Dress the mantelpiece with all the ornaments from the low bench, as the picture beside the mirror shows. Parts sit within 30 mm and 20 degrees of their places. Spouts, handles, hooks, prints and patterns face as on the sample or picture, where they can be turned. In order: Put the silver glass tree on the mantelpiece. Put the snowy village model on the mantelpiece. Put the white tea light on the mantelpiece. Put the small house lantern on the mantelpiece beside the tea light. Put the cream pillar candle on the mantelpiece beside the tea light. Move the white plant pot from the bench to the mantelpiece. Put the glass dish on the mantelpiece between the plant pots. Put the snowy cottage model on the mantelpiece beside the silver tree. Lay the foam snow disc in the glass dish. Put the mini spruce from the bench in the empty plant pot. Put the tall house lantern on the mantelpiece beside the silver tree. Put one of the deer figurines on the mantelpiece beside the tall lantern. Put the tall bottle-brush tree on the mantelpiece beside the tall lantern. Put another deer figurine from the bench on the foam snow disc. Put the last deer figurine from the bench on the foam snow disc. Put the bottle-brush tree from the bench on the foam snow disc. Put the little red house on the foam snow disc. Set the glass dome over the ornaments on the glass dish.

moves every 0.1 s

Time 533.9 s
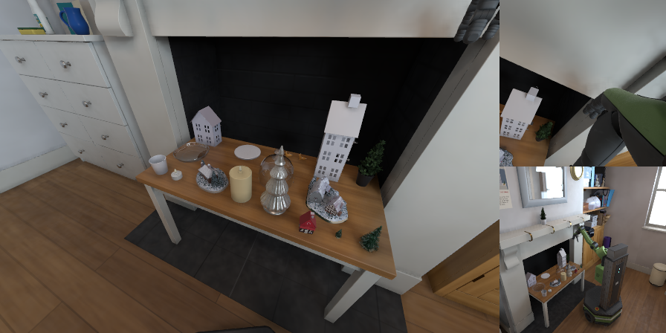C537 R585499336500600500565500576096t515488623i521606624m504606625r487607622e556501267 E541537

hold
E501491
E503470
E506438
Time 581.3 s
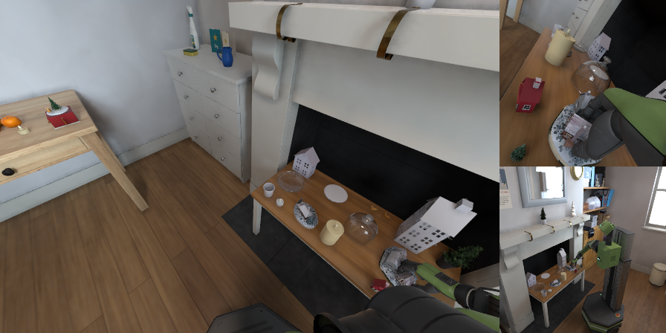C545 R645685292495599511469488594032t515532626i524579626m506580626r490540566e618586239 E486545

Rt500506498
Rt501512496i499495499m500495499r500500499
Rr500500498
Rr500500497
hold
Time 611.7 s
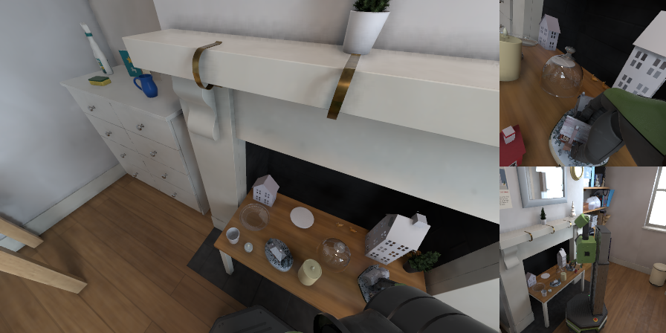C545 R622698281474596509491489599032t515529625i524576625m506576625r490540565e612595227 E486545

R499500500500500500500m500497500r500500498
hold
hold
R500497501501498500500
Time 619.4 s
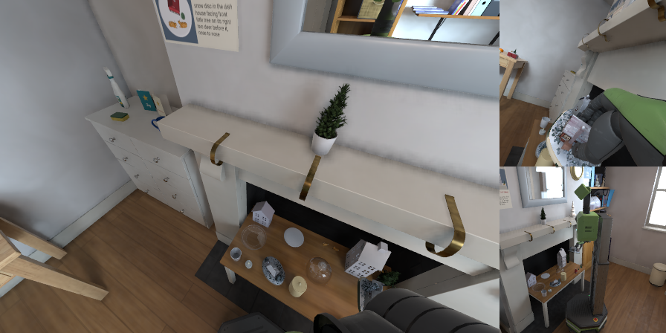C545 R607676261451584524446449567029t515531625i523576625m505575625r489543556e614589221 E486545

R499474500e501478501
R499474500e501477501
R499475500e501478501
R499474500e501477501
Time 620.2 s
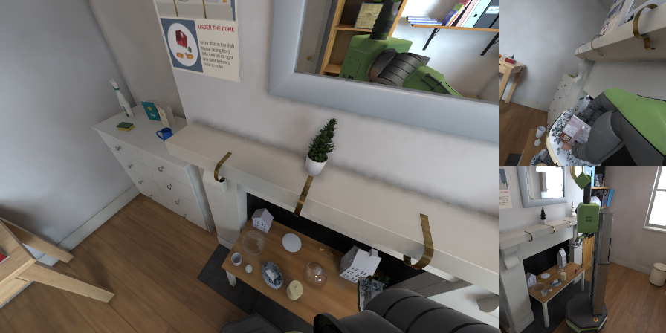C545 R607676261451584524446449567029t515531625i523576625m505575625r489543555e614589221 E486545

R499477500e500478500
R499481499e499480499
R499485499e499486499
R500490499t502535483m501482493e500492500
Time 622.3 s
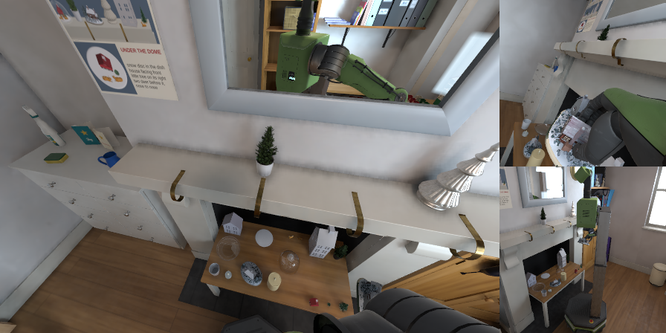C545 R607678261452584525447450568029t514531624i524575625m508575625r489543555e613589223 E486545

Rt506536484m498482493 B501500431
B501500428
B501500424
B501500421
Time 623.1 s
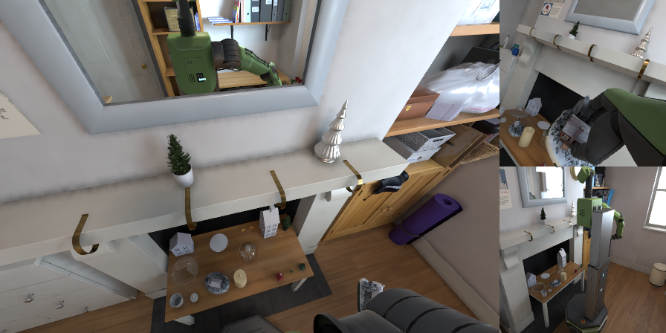C545 R607678261452584525447450569029t516531625i524575625m506575625r489543555e613589224 E486545

R499498499 B501501416
B501501418
B501501419
Rt502536483 B501501420
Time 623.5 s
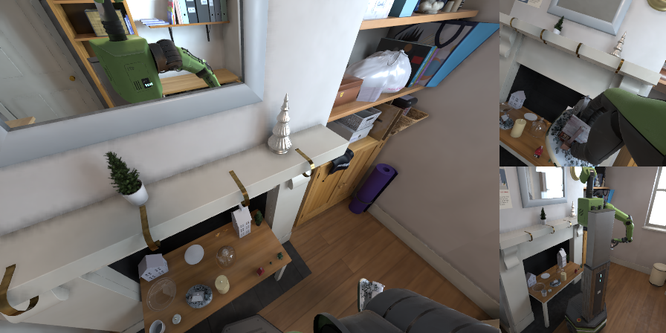C545 R607678261452584524447450569029t516531625i524575625m506575625r489543555e613589224 E486545

B501501423
B501501426
B501501430
B501501434
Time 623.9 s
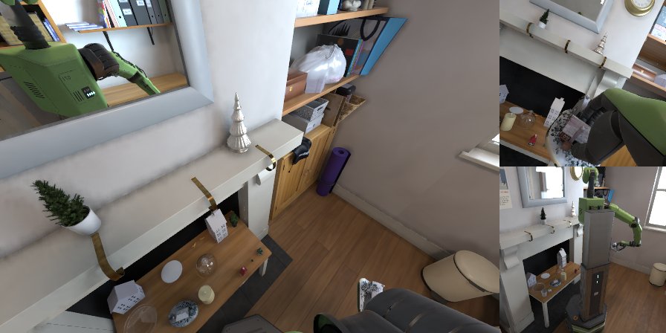C545 R607678261452584525447450569029t516531625i524575625m506575625r489543555e613589224 E486545

B501501438
B501501444
B501501449
R499499501 B501501455
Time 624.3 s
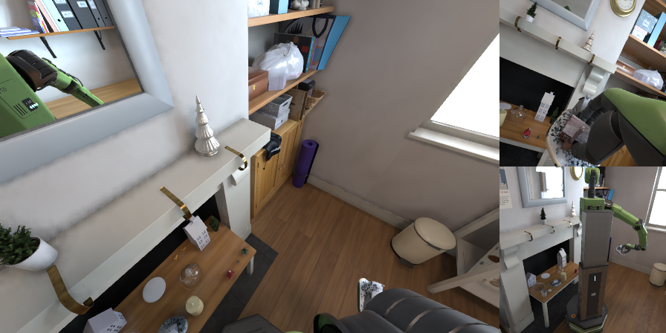C545 R607678261452584525447450569029t516531625i524575625m506575625r489543555e613589223 E486545

B501501460
B501501467
B501501474
B501501480
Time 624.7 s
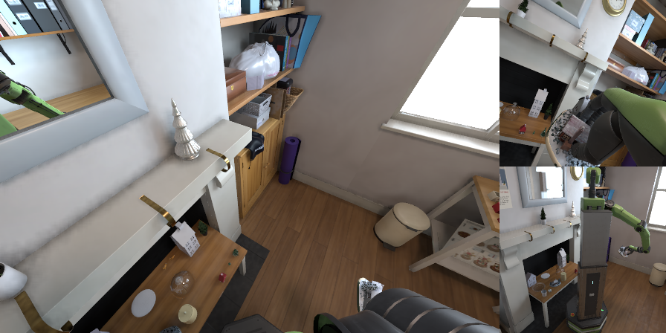C545 R607678261452584525447450569029t516531625i524575625m506575625r489543555e613589222 E486545

B501501486
R499498501501499500500
B498501499
B491501500
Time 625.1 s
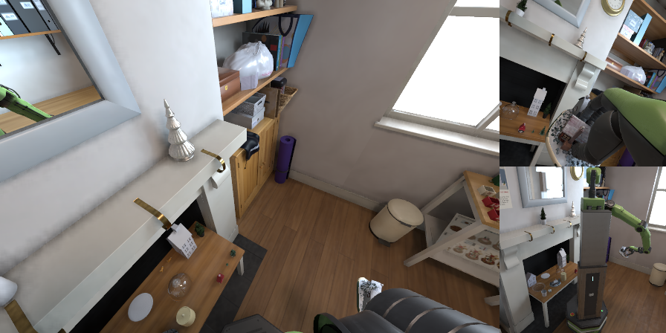C545 R607678261452585524446450568029t516531625i524575625m506575625r489543555e614588221 E486545

R500499498 B482501502
B473501508
R501499496502500501500 B465500514
B458500515
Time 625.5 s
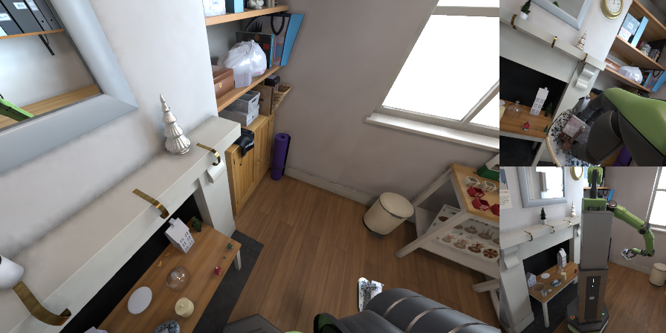C545 R607678261452584525447450568029t516531625i524575625m506575625r489543555e613589223 E486545

B452499514
R500499499 B445499513
B440498512
B436498510
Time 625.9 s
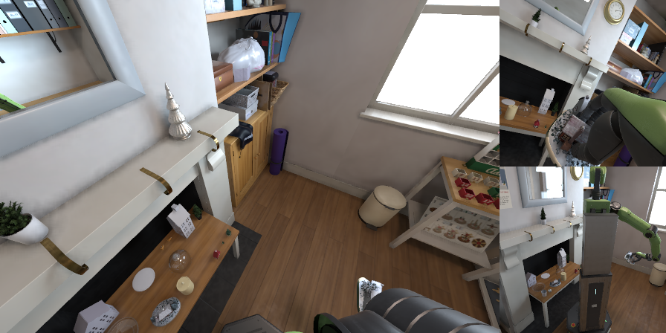C545 R607678261452584525447450568029t516531625i524575625m506575625r489543555e612589224 E486545

B434497508
B432497506
B431497504
B431497501
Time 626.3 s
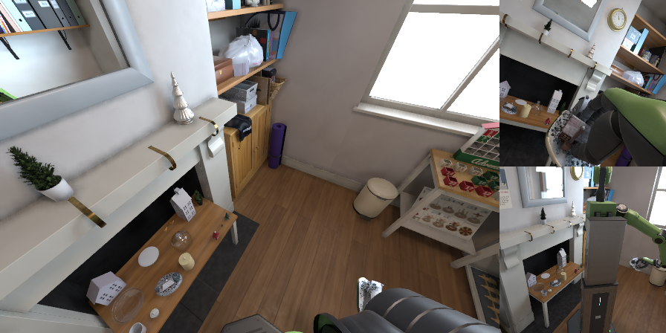C545 R607678261452584525447450568029t516531625i524575625m506575625r489543555e612589224 E486545

B432498499
B434498497
B437498497
B442498497
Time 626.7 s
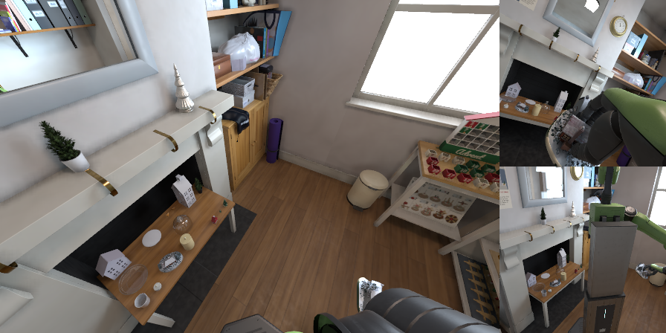C545 R607678261452584525447450568029t516531625i524575625m506575625r489543555e612589225 E486545

B448498496
B453499496
Rt502536484 B460499495
B468499496
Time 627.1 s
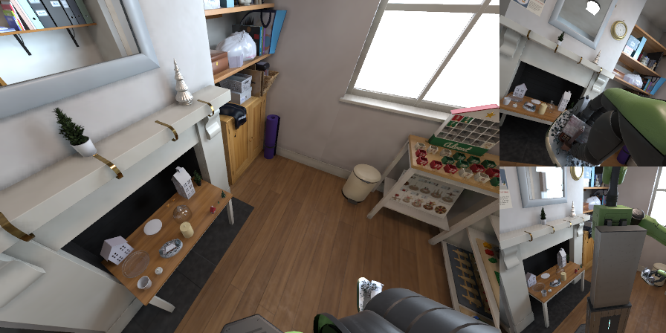C545 R607678262452584525447450568029t515531625i524575625m506575625r489543555e613589223 E486545

B476499497
B484499497
B492499498
B498499502
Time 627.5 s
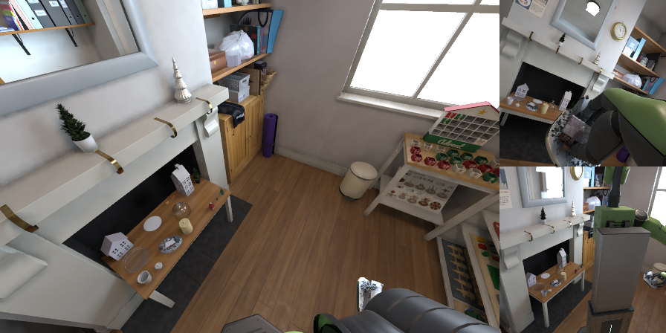C545 R607678261452584525447450568029t515531625i524575625m506575625r489543555e613589222 E486545

B500499511
B500499521
B500499530
R499498500 B500499538
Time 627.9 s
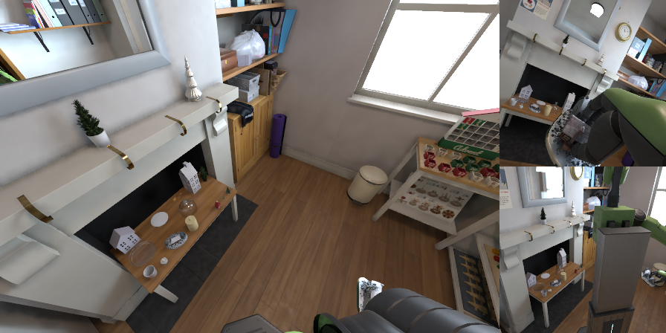C545 R607678261452584525447450568029t515531625i524575625m506575625r489543555e613589219 E486545

B500499545
B500499552
B500499557
R500499501 B501499563
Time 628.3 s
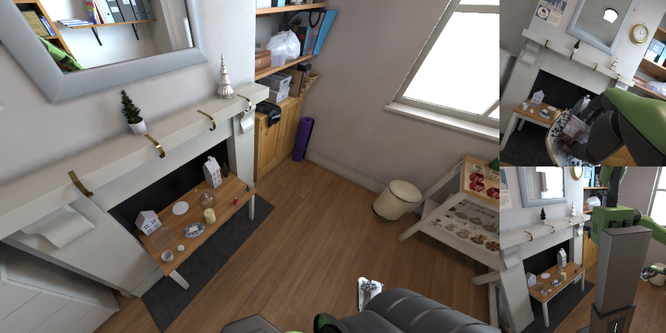C545 R607678261452584525447450568029t515531625i524575625m506575625r489543555e613589218 E486545

B501499568
R499499500 B500499573
B500499577
B501499579
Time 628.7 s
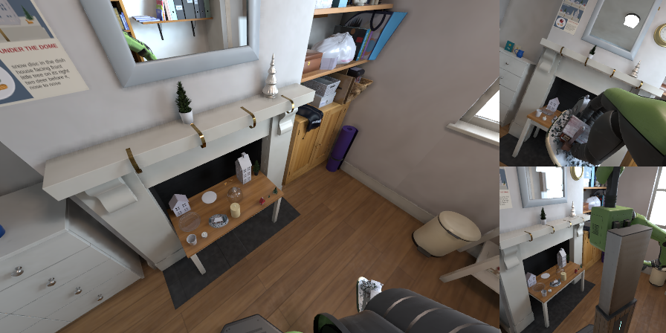C545 R607678262452584525447450568029t515531625i524575625m506575625r489543555e613589218 E486545

B501499580
B501498582
B501498581
B501498579
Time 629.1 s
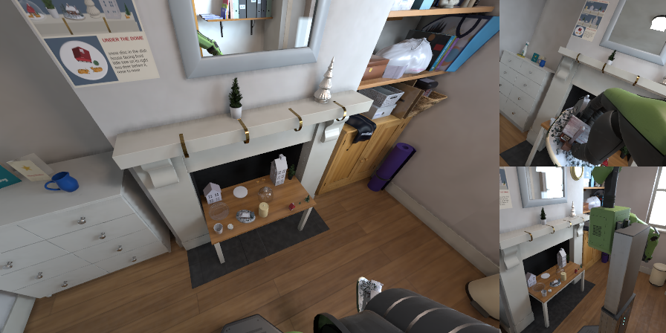C545 R607678261452584524447450568029t515531625i524575625m506575625r489543555e613589218 E486545

B501498577
B501498574
B501498571
B501498567
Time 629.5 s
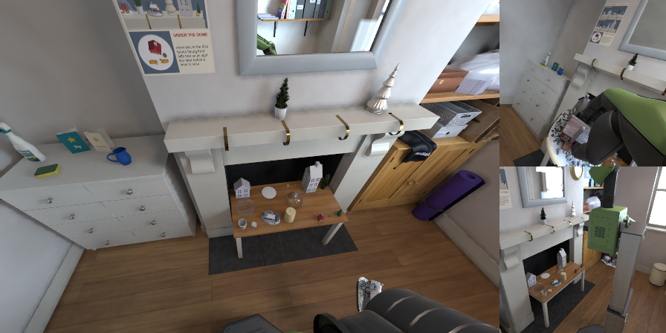C545 R607678261452584524447450568029t515531625i524575625m506575625r489543555e613589218 E486545

B501498561
B501498554
B501498547
B501498540
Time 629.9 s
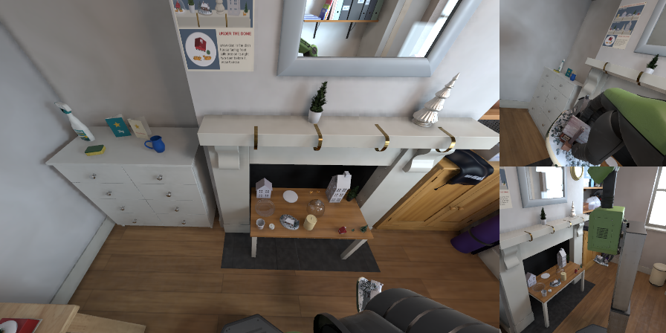C545 R607678261452584524447450568029t515531625i524575625m506575625r489543555e613589219 E486545

B501498532
B501498523
R501499499 B500498515
R501499498
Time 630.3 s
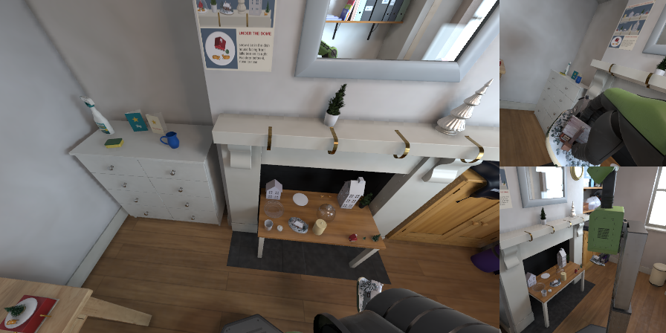C545 R607678261452584524447450568029t515531625i524575625m506575625r489543555e613589220 E486545

R500499498
hold
hold
hold
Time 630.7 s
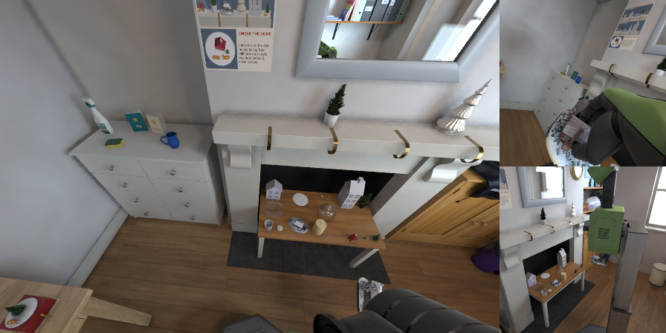C545 R607678261452584525447450568029t515531625i524575625m506575625r489543555e613589221 E486545

R493501510500500500500 B500500500
R485503521498499499500
R477504531497499498500
R473504536496499497500
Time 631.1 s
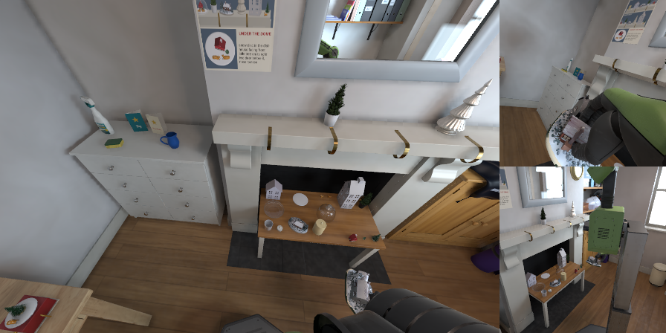C545 R599680271454587520445454570029t515531625i524575625m506575625r489543555e615587223 E486545

R470502537496500497500
R470500537496501497500
R470499537496503497500
R470496538497504496500
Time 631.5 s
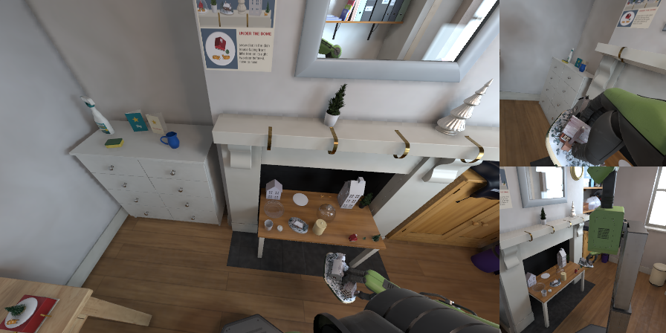C545 R587680287459590514444463574029t515531625i524575625m506575625r489543555e618584230 E486545

R471494538497504496500
R471491538497505496500
R471490538498507496500
R471486537499508497500
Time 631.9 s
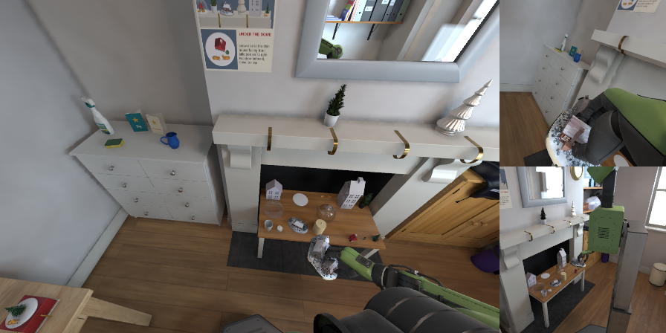C545 R574677304467594512449472581029t515531625i524575625m506575625r489543555e619583236 E486545

R471483535499509497500
R472479534500510496500
R474476534501511497500
R476473532503512498500
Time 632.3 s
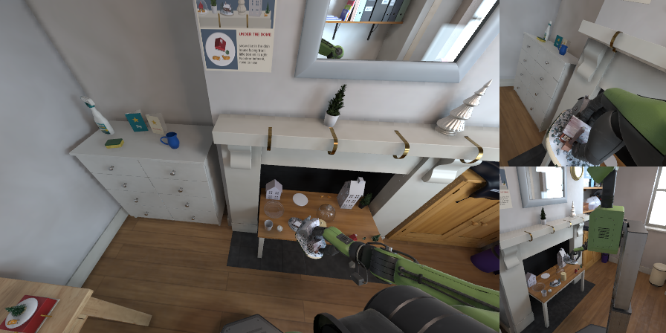C545 R563668319474595515461475589029t515531625i524575625m506575625r489543555e620583242 E486545

R477471531504513498500e496512508
R479468529505513498500e495515508
R480465528506513498500e494519507
R482462526508514499500e491523505
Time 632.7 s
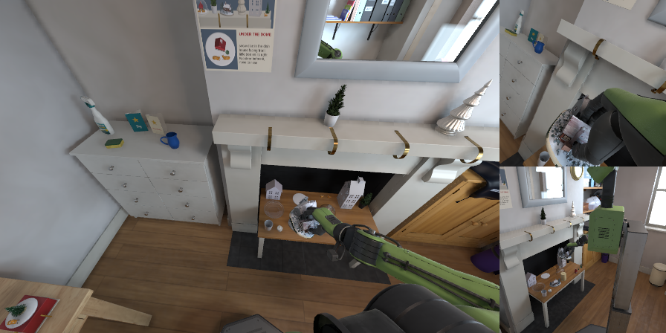C545 R555653331481595525478471593029t514531625i524575625m506575625r489543555e618587246 E486545

R484461525508514500500e488528504
R486460524509513500500t505536484i498481495e485532505
R488460523510512500500
R489459523510512501500e475538508
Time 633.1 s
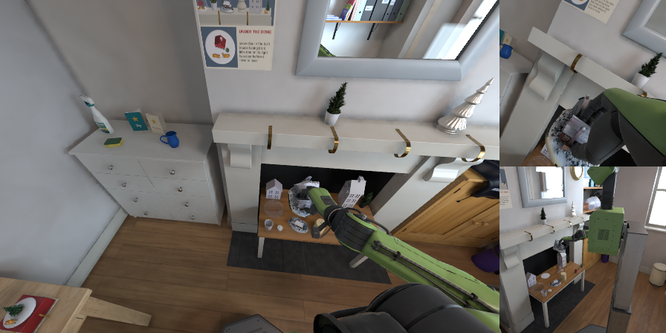C545 R551634342488591538497461592029t515531625i523575625m506575625r489543555e614595250 E486545

R491458524509511501500e467541508
R491457525509510500500
R492458526508510500500
R493457529507510501500
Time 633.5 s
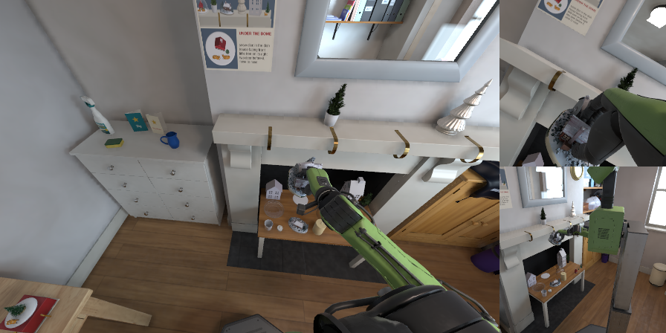C545 R548619353494587549512452587029t516531625i523575625m506575625r489543555e600613256 E486545

R495458532505509501500
R497459534504508501500
R499461535502507501500
R501465537501507501500
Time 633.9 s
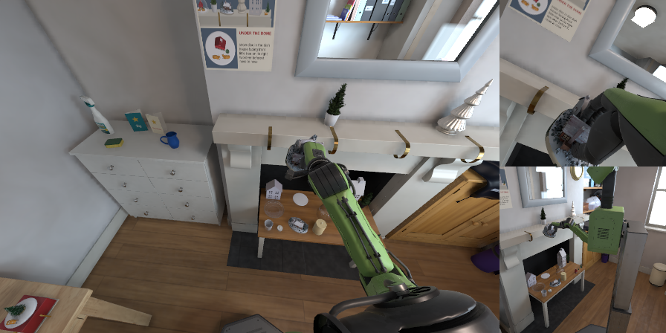C545 R546604367498586551524451584029t516531625i523575625m506575625r489543555e580622275 E486545

R502469539499506502500
R503473542498505502500
R504476544496504501500
R505480544495503502500
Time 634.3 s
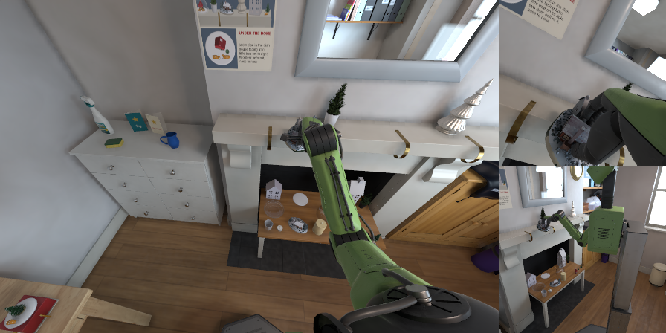C545 R546595386498589545531458585029t516531625i523575625m506575625r489543555e565617296 E486545

R504484545494503502500t502536484
R504488544493502502500
R506490542493502502500
R509492539493502502500
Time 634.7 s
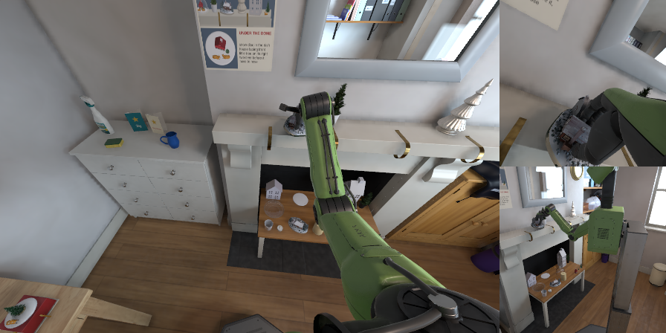C545 R547591405496595532535471589029t515531625i523575625m506575625r489543555e556603312 E486545

R512493536494502502500
R514493533495501502500
R514495529496501501500
R513499524497501501500
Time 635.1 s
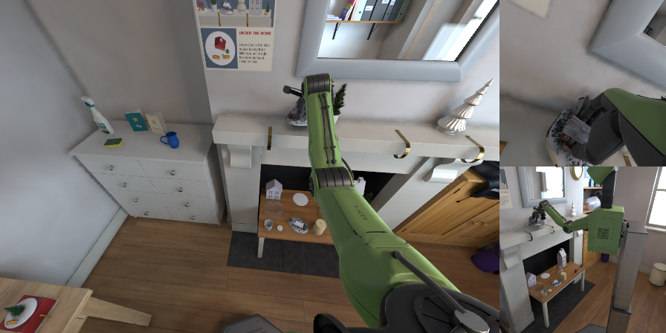C545 R552591420493597522537482591029t515531625i523575625m506575625r489543555e551588322 E486545

R510509514498501501500
R507517505
R504517500
R503511498
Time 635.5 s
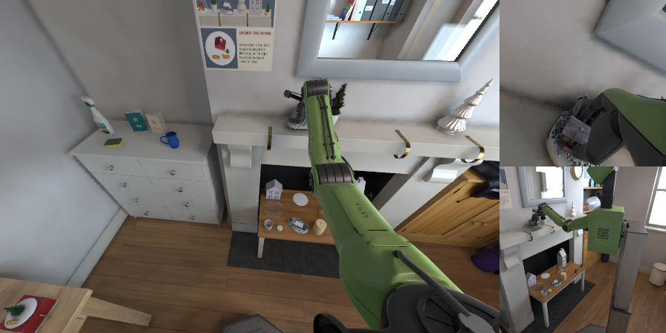C545 R553598423493598520538484591029t514531625i523575625m506575625r489543555e551585323 E486545

R502507498
R502506499
Rt506536484i498482496m500482493
R501502499500500500500
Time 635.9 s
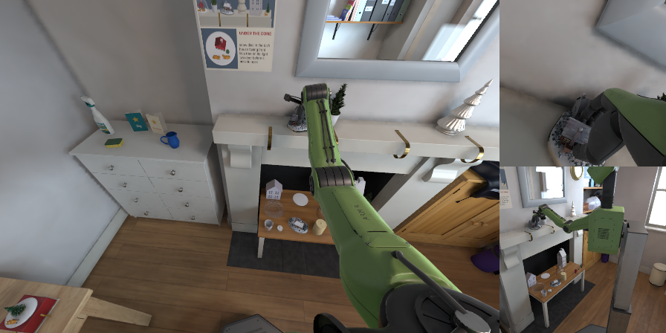C545 R554600423493597521538483591029t513531624i523574625m507575624r489543555e552587323 E486545

hold
hold
R500503499499500500500t503519494i499491498m499491497
Rt500499500i500499500m500499500
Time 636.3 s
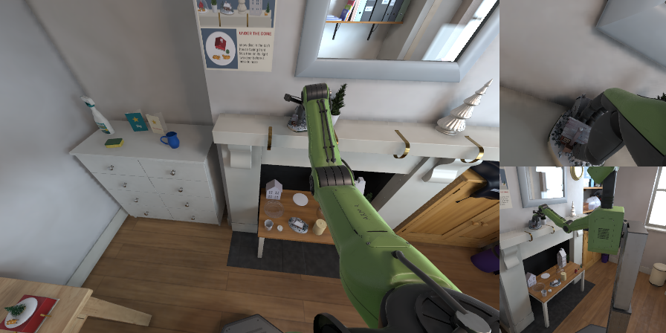C545 R554600423493598521538483591030t513531624i523575625m507576624r489543555e552587323 E486545

Rt500498500i500501500m500501500
Rt500497500i500502500m500502500
Rt500497500i500503500m500503500
Rt501491500i500505500m500505501r500499502
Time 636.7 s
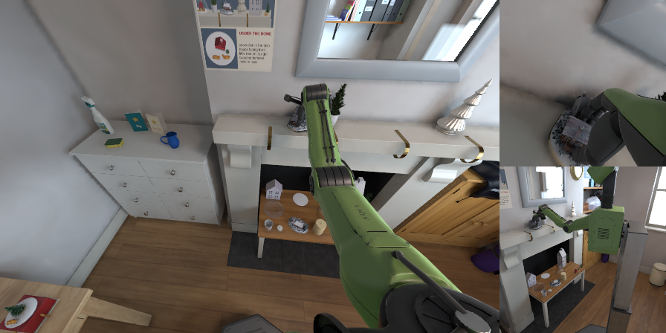C545 R554600423493598520538484591037t513527625i524578625m507579624r489543556e552587323 E486545

Rt502487500m499505501r500499505
Rt502491500i500501500m499506501
R500495500t501497500i500497500r501499505
R500488499501500500500i500495500m499505501r501499505
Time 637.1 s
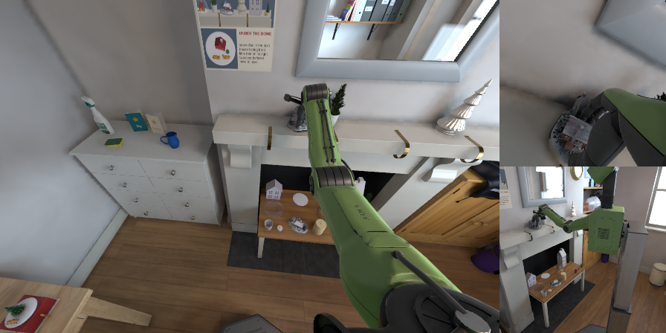C545 R554599423493598521538483591050t515517625i524579625m506584625r490541562e552587323 E486545

R501480497r500499505
R501476494t500501500i500497500m500498500r500499503
R501472490500501500500m501494500
R502469486m501492499
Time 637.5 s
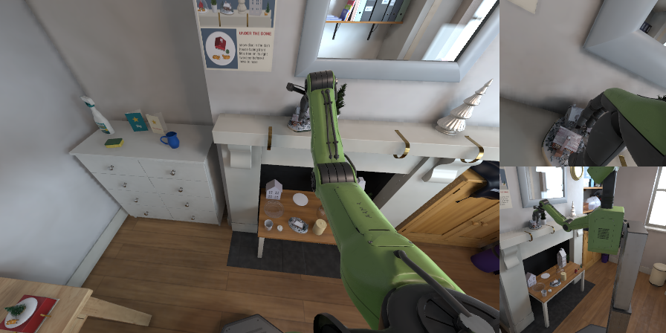C545 R555588419494597522539483590046t515518625i524576625m506582626r490540566e552585324 E486545

R501479479499502500500m500493500
R498499469498504500500
R496515461498505501500t500493500i500508500m500505500
R496521457498506501500
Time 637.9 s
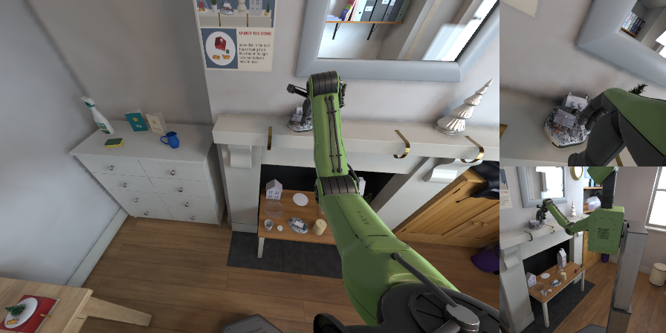C545 R554588405494598520545484588050t515515625i524580626m506580626r490540566e555592320 E486545

R496524456497506501500t500494500i500506500
R495527457497505502500
R495531460498505502500
R495536463498505502500
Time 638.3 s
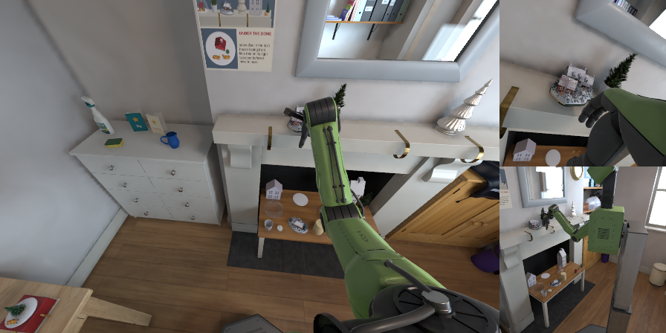C545 R552601387494598519552487585057t515511625i524583626m506583625r490540566e560606309 E486545

R497541469498505503500
R498545478498504503500
R499549486499503503500
R500551493499502503500
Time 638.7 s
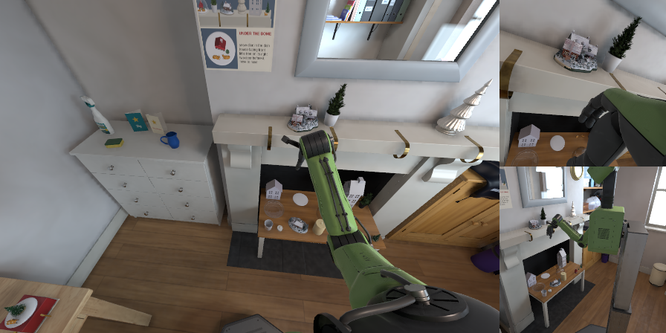C545 R551621378490598517557491582057t515511625i524583626m506583625r490540566e564618295 E486545

R502551499500502504500
R502551502500502504500
R503550505500501504500
R504550509500501504500
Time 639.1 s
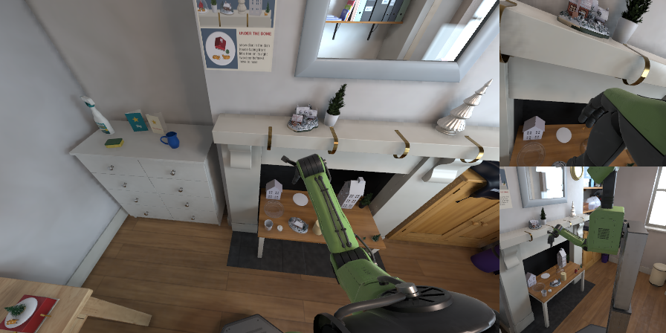C545 R552643379485597517560495580057t515511625i524583626m506583625r490540566e565624285 E486545

R504549513500501504500
R504547517500500503500
R504543521500500503500
R504538523500500503500
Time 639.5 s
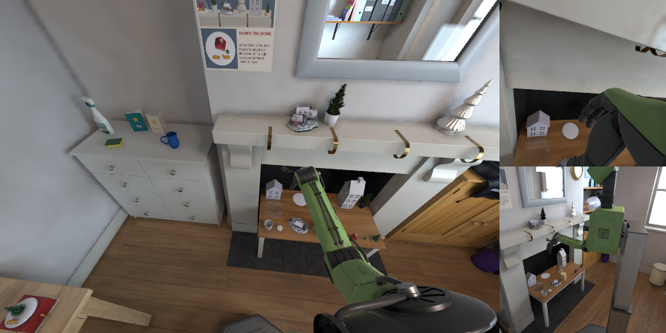C545 R554664387480597517560499580057t515511625i524583626m506583625r490540566e562625285 E486545

R503531520
R503523516500500501500
R502513510500500501500
R501504504
